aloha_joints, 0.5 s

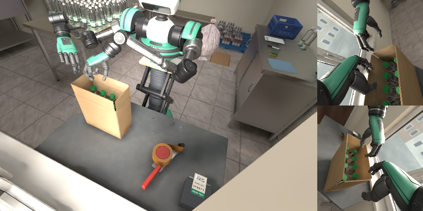R joints 58 49 -21 100 83 -88 -28, 525 -240 358, 18 2 -98, 52 85 11, 62, tips 15 8 124, 24 85 125, 6 85 125, -10 41 66, -22 39 60. L joints 83 13 -58 88 61 -77 4, 533 -96 353, 20 2 -98, -51 86 -9, 37, tips 15 -21 124, 24 -73 125, 6 -73 125, -10 -40 66, -22 -39 60. Torso joints 293. Base. Camera 967 372 792, -66 -23 -72, -41 91 8
[1.441, 0.219, -1.016, 1.536, 1.064, -1.353, 0.067, 0.38, 0.015, -0.021, 0.124, 0.024, -0.073, 0.125, 0.006, -0.073, 0.125, -0.010, -0.040, 0.066, -0.022, -0.039, 0.060, 1.011, 0.860, -0.370, 1.742, 1.441, -1.542, -0.480, 0.65, 0.015, 0.008, 0.124, 0.024, 0.085, 0.125, 0.006, 0.085, 0.125, -0.010, 0.041, 0.066, -0.022, 0.039, 0.060, 0.293, 0.000, 0.000, 0.000]

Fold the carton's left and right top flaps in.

[1.284, 0.495, -0.862, 1.797, 1.040, -1.401, 0.602, 0.38, 0.015, -0.021, 0.124, 0.023, -0.073, 0.125, 0.006, -0.073, 0.125, -0.010, -0.040, 0.066, -0.021, -0.039, 0.061, 1.174, 0.674, -0.508, 1.583, 1.507, -1.678, -0.893, 0.65, 0.015, 0.008, 0.124, 0.024, 0.086, 0.125, 0.006, 0.086, 0.125, -0.010, 0.041, 0.065, -0.021, 0.040, 0.059, 0.293, 0.000, 0.000, 0.000]
